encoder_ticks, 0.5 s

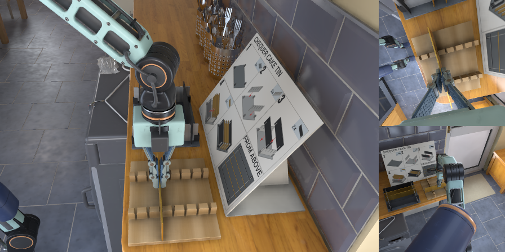R joints 12 41 -3 87 3 53 -106, 572 -133 68, 0 1 -100, 100 -1 0, 2. Torso joints 435. Base. Camera 551 -622 604, 13 78 -62, 99 -13 5
2186,2513,2016,3036,2081,2645,846,2,435,0,0,2048

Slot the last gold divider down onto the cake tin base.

2172,2455,2019,3020,2073,2718,867,0,435,0,0,2048
